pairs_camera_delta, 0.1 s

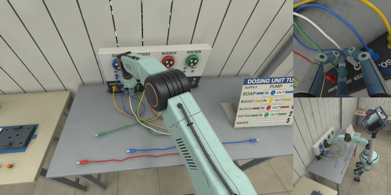R -102 -29 839, 0 60 80, -38 -74 55, 0, tips 0 -7 147, 12 4 147, -4 2 147. Base. Head -6 49. Camera 676, 0 -66 -75

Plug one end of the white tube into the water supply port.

position x=+1 y=-2 z=+5 rotation rx=+0.1 ry=+0.0 rz=+0.0 grip=+4 thumb thumb_x=+0 thumb_y=+14 thumb_z=-8 index index_x=-19 index_y=-9 index_z=-11 middle middle_x=+17 middle_y=-10 middle_z=-13 | base forward=+0 left=+0 turn_left=+0.0
